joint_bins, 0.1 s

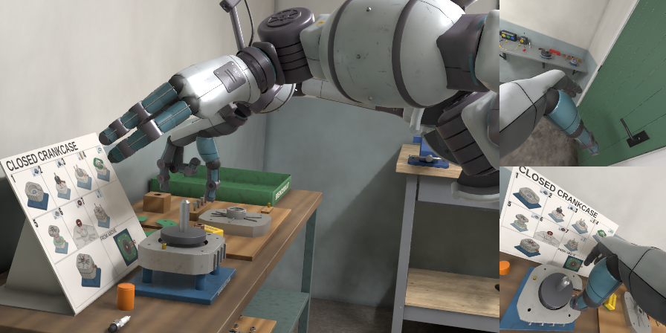R joints 123 27 -91 124 57 -101 107, 621 41 1053, 4 -1 -100, 97 -23 5, 57, tips 22 6 153, 22 112 154, 9 54 93. L joints 79 113 -41 138 50 -79 153, 531 590 1237, 79 5 -61, 9 -100 3, 119, tips 21 14 152, 30 -130 154, 6 -130 154. Torso joints 437. Base. Camera 157 1553 1380, 22 -96 -17, -97 -23 7

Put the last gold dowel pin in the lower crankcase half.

129 139 130 133 131 129 124 92 128 131 128 128 125 128 128 128 128 128 128 128 128 128 128 128 255 128 128 128 128 128 128 128 128 128 128 128 128 128
